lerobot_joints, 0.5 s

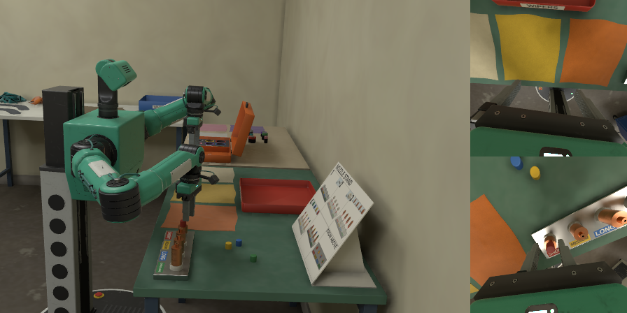R joints 89 59 -82 133 -85 96 -95, 411 -234 98, -1 0 -100, -18 -98 1, 38. L joints 112 50 -78 134 -59 100 -92, 351 181 239, 0 0 -100, 0 -100 0, 110. Torso joints 509. Base. Camera 684 -1715 713, -8 96 -26, 99 10 5
{"right_j1.pos": 89.2, "right_j2.pos": 59.0, "right_j3.pos": -81.8, "right_j4.pos": 133.4, "right_j5.pos": -84.9, "right_j6.pos": 96.0, "right_j7.pos": -95.0, "right_grip.pos": 34, "left_j1.pos": 112.2, "left_j2.pos": 49.9, "left_j3.pos": -78.2, "left_j4.pos": 134.2, "left_j5.pos": -59.4, "left_j6.pos": 99.8, "left_j7.pos": -91.5, "left_grip.pos": 100, "t1.pos": 509.3, "forward.pos": 0.0, "left.pos": 0.0, "turn_left.pos": 0.0}

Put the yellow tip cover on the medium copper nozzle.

{"right_j1.pos": 88.2, "right_j2.pos": 55.3, "right_j3.pos": -82.2, "right_j4.pos": 119.8, "right_j5.pos": -87.6, "right_j6.pos": 96.3, "right_j7.pos": -105.1, "right_grip.pos": 35, "left_j1.pos": 111.7, "left_j2.pos": 50.1, "left_j3.pos": -78.6, "left_j4.pos": 134.7, "left_j5.pos": -60.1, "left_j6.pos": 99.3, "left_j7.pos": -91.4, "left_grip.pos": 100, "t1.pos": 514.8, "forward.pos": 0.1, "left.pos": -0.1, "turn_left.pos": 0.0}
